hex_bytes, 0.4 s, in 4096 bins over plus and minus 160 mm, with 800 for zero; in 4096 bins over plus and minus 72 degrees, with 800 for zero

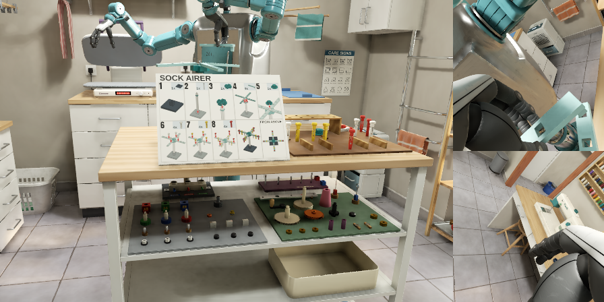R -658 -32 1927, 0 100 0, -59 0 -81, 96, tips 15 -12 123, 21 106 124, 4 106 125. L -28 -46 1556, 0 100 2, -50 1 -86, 19, tips 15 -30 124, 24 -65 125, 7 -64 126. Base. Camera 1208, 1 27 96, 100 -2 0

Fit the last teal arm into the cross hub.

800800800800800800000800800800800800800800800800456A68956819805A88F49800800800800800800800800800800800800
